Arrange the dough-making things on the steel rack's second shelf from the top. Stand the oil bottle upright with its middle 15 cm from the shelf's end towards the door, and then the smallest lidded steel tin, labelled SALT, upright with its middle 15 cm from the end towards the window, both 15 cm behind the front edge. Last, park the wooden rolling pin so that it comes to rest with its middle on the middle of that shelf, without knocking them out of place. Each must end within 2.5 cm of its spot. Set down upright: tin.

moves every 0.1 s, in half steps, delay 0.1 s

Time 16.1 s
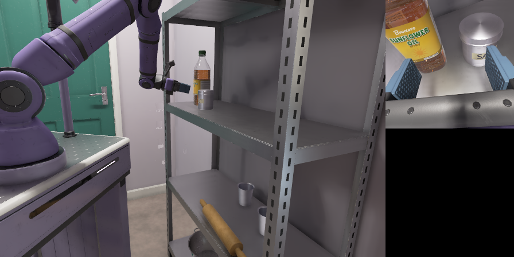C514 R495522536596526515515501401094e460441452

R493524457498510512500
R497510478
R497500494498502502500
hold
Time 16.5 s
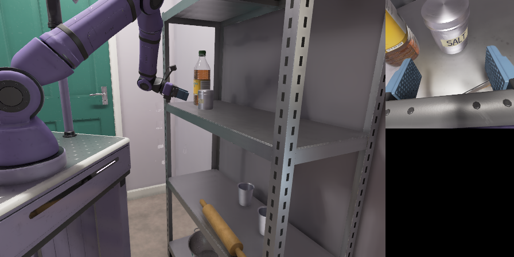C514 R494528526593535507507500400094e463440448

hold
R512506500
R532516499
R559524499
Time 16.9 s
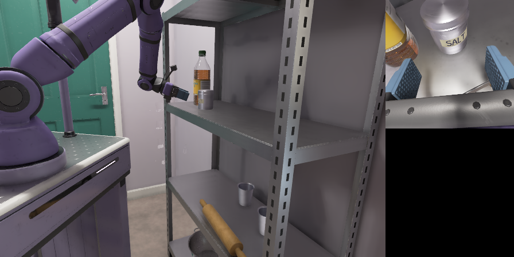C514 R495529526593536506507500400094e463441448

R577526502
R575518502
R559508501
R541500502
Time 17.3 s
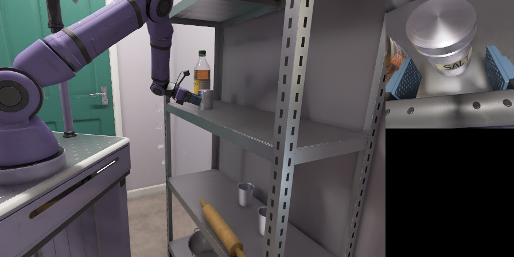C514 R510534527593536506507499400094e469446447

R524498500
R510498500
hold
hold
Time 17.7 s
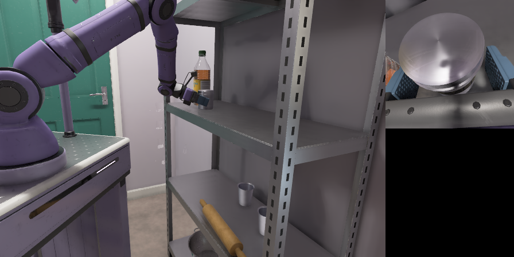C514 R517534528593536506507500400094e471448447

R498496498500500500473
hold
hold
R496498499
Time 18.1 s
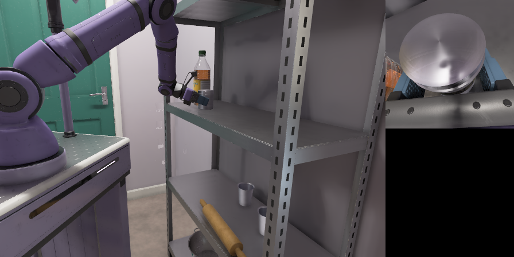C514 R517534528593536506507500400071e471448446

hold
R496492499
R498484500500500500494
R498476500
R498474498
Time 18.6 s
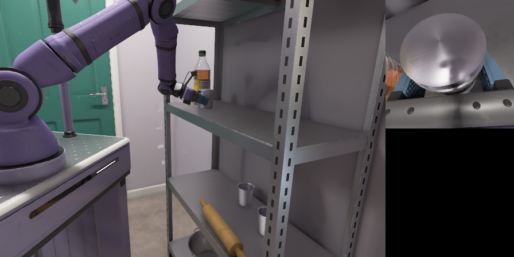C514 R517533528593536506507500400071e471447446

R498482498
hold
hold
R505492483
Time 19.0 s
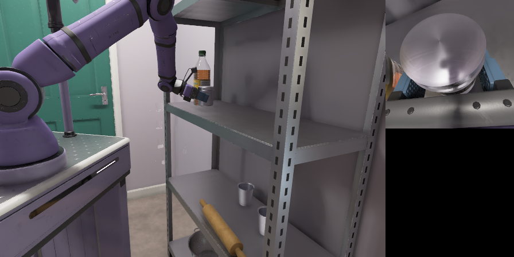C514 R517530528593536506507500400071e470445445

R517486463
R533482436
R542482417
R546484408
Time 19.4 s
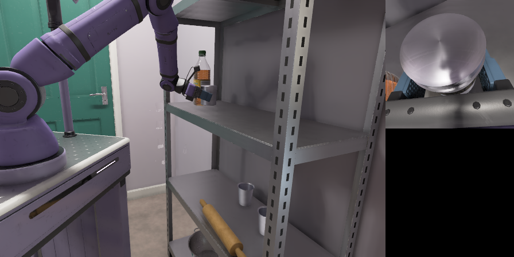C514 R522528520593536506507500400071e470442439

R548486405
R548490405
R548494407
R550498405
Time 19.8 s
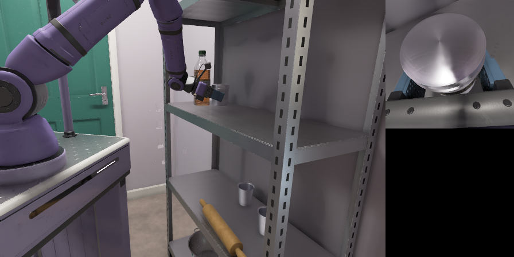C514 R533526500593536507507500400071e471435424

R546498408
R548498405
R550498405
R550498407
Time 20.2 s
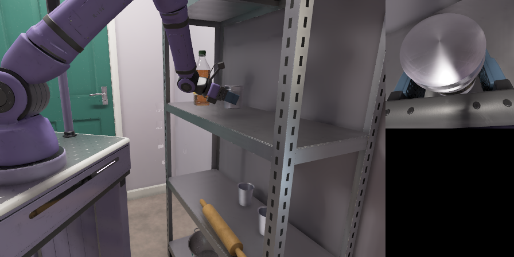C514 R545526480593536506507500400071e472432411

R548498407
R548502407
R550504405
R549508409
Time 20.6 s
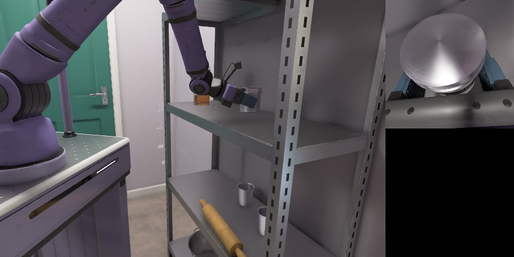C514 R556527459593536506507500400071e473431398

R547512410
R543516414
R541516423
R530512443
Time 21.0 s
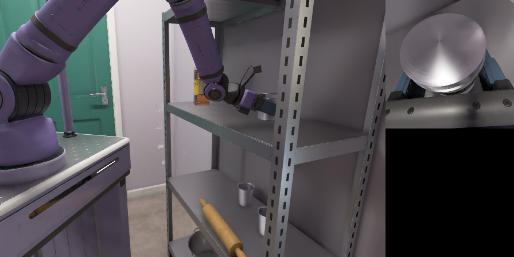C514 R568530440593536506507499400071e475433386

R517508465
R505502483
hold
hold
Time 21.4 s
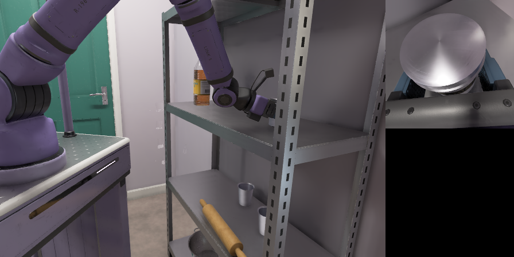C514 R573533431593536506507500400071e477436381

R498496502
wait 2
R498496502
R499496504
hold
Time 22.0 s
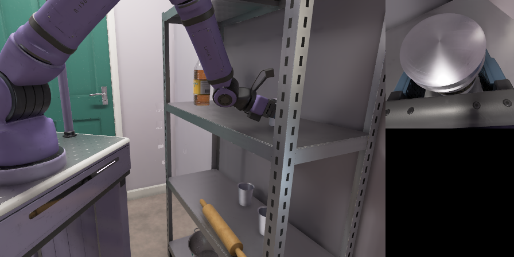C514 R573532431593536506507499400071e477436381

hold
hold
R496502501
R496506501
R496506501
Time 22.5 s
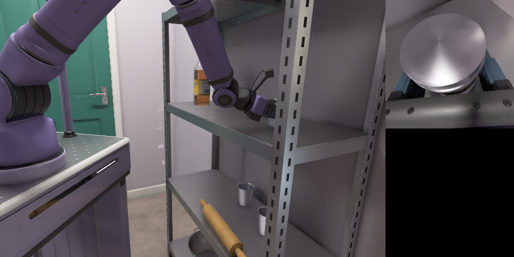C514 R573533431593536506507499400071e478436381

R496504501
R496502501
hold
R498498500
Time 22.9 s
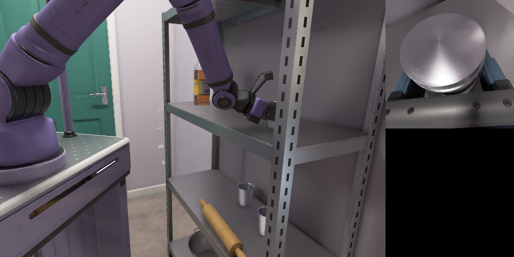C514 R572534431593536506507499400071e478437381

R498498500502500500523
hold
hold
R498498500
hold
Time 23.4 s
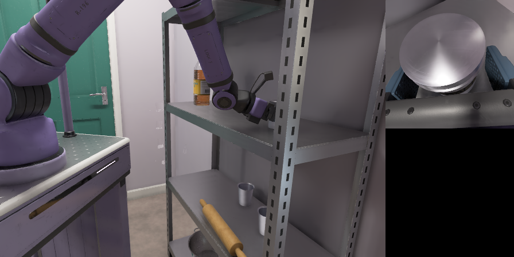C514 R573535431593536506507500400094e479437380

hold
hold
hold
R498498498
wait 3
R478496499
R451494499
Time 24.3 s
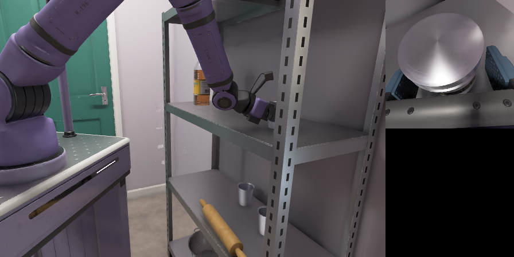C514 R572535431593536506507500400094e479437380

R423492498e472468504
R402492493500502500500
R393490488503510508500
R392492482506516515500
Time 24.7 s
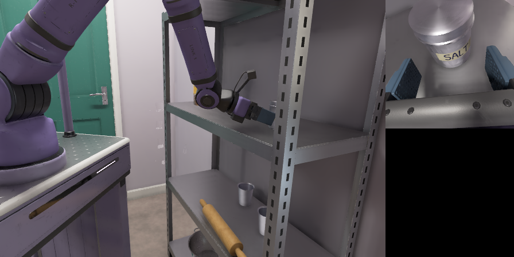C514 R557533430593536506506500400094e472431380

R394494480509520519500
R395500478510526523477
R406510480510526527500
R412520481512526526500
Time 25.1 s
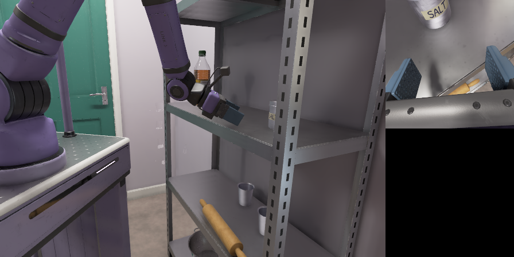C514 R534533425588548495491506401088e460420382

R425534483513526528500
R438548489513522528500
R449568496514522528500
R462584500517520530500
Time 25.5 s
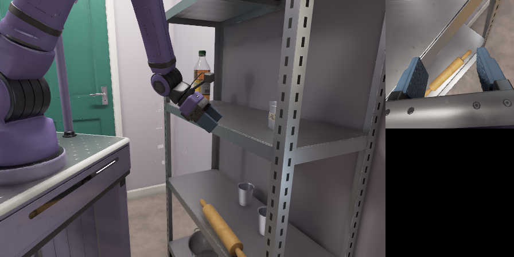C514 R518540422574566486471511405071e456417384

R475596506517520530500
R483602511518518527500
R488606516520518527500
R493608519520518527500
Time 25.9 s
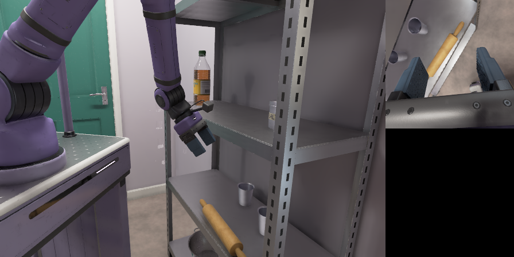C514 R512561423556582485455515412071e471429382

R495604523522516525500
R496604525522516525500
R498602529522518523500
R501598532524518523500
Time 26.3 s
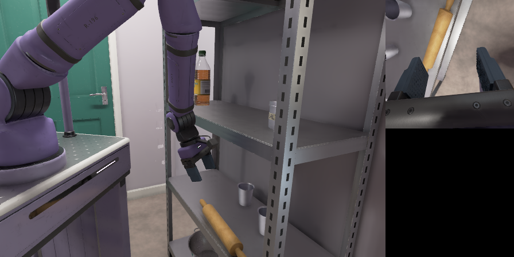C514 R511585427536593493440518422071e488450378

R505596534526518522500
R509596535525520520500
R512592539525520518500e536612472
R517588544525520516500e529630453
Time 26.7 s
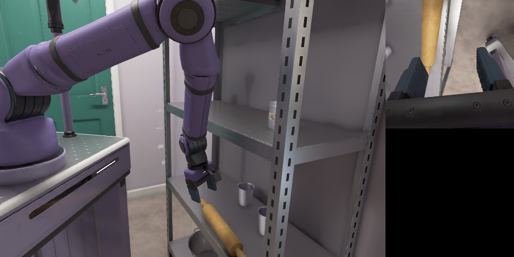C514 R513608435519598507426519435071e499473373

R526586549527520516500e522634456
R532584552528522514500
R539574555526522510500
R543562552523520507500
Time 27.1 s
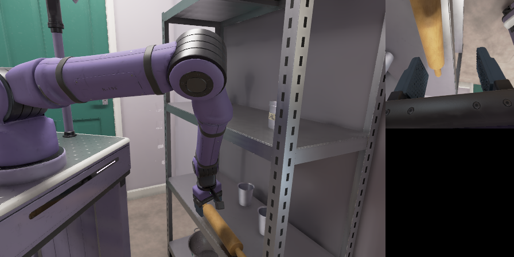C514 R518627445509597524415520452071e504500367

R535542541517516503500
R524522527510510500500
R512506514506504499500
hold
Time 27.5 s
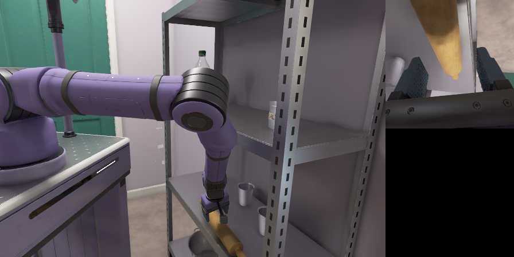C514 R525638454508593535409521465071e505515368

hold
R498498500500500498500
hold
hold
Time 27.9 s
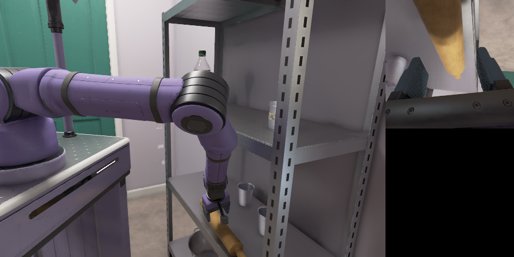C514 R526638455509593536409522466071e505516368

R504518501
R509540505
R509554507
R511558506
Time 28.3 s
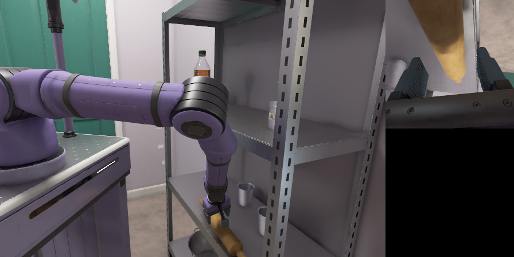C514 R527643455509593536409522466071e506520370

R510546502
R506528501
R502512500
R498502500
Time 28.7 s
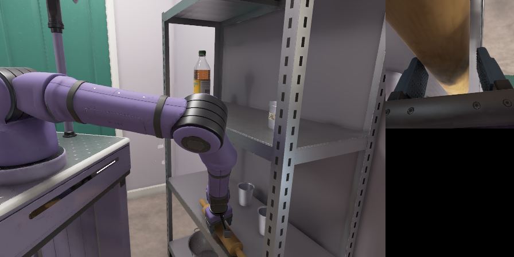C514 R529653456509593536409522466071e506528373

hold
R500496500500500500479
hold
hold
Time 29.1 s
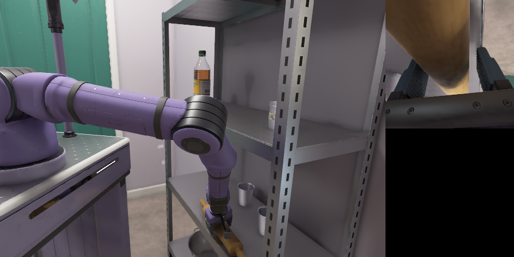C514 R529654456509593536409522466069e506528374

hold
hold
R498492500
R498484500500500500490
R500476500
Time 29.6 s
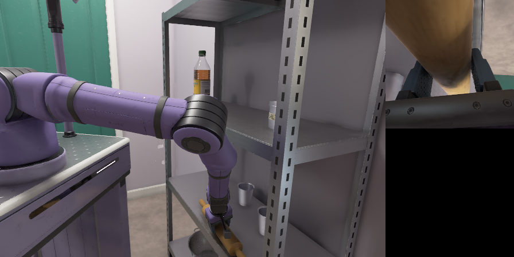C514 R529653456509593536409522466055e506528374

R498474500
R498478500
hold
hold
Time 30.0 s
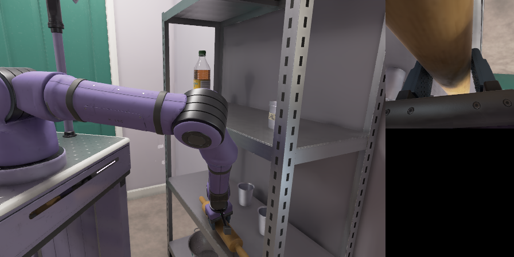C514 R529649456509593536409522466055e506525373

hold
R485478496500496500500
R470458492500492500500
R453436487500488498500
R441418485500484500500
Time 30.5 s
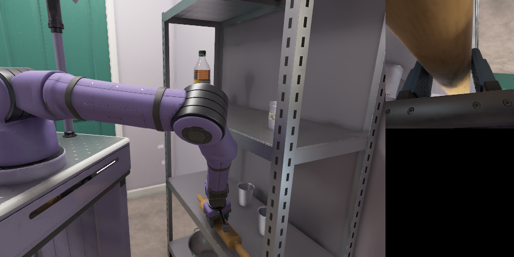C514 R526645455508593536410522463055e506521371

R439406483500486500500
R441402487500488500500
R444400491500490500500
R448398494500492500500
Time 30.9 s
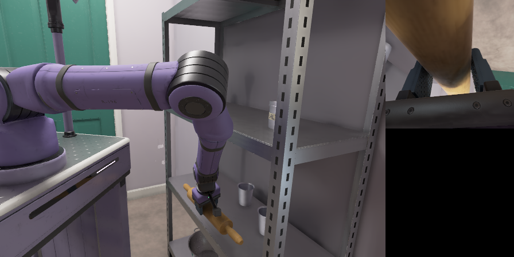C514 R514627452505593537414523454055e504505363

R453396497
R456394501500498502500
R460394504
R463392508e469408497
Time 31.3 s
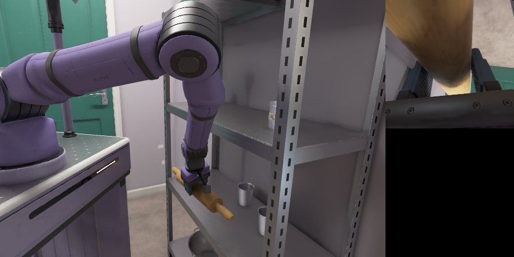C514 R504605451503593537416522451055e499485359

R467392509
R470390513
R473390518
R475390522e454418501
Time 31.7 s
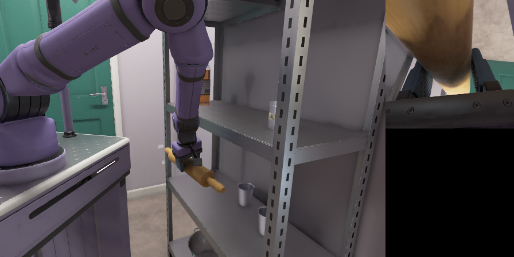C514 R496582452503593537416522451055e491464359

R480390525500502500500e457434495
R484392529e458446492
R489392536e464456491
R498394541e472468492
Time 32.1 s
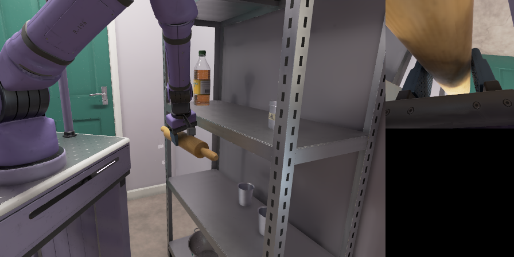C514 R492559458503593536415522452055e481448359

R513398547e484482499
R528406552e497494507
R547424557e515510518
R562440561
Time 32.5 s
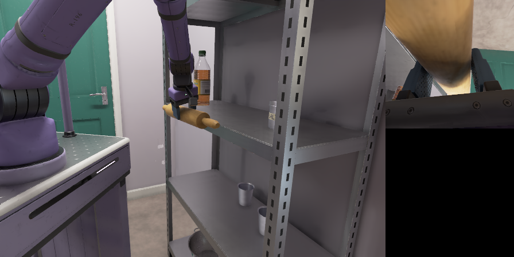C514 R494538468503593536415522451055e478443359

R578456561
R586474559
R591492553
R595500552502500498500e548556549
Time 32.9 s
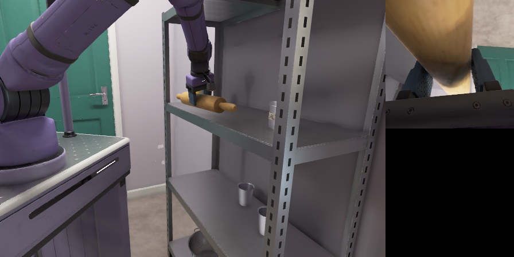C514 R510529481503593536415521451055e485449367

R598508547
R598516543
R589520541
R582520536
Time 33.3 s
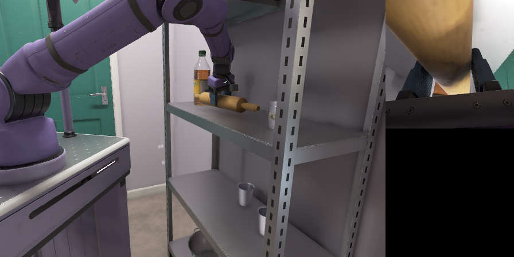C514 R532531492503593537416522451055e494461379

R563516525
R536510513
R517502505
hold
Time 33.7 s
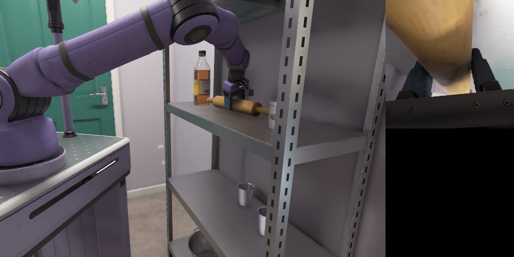C514 R546535498503593537415522451055e499470388

hold
hold
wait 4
R498498498
R498502498498500500500
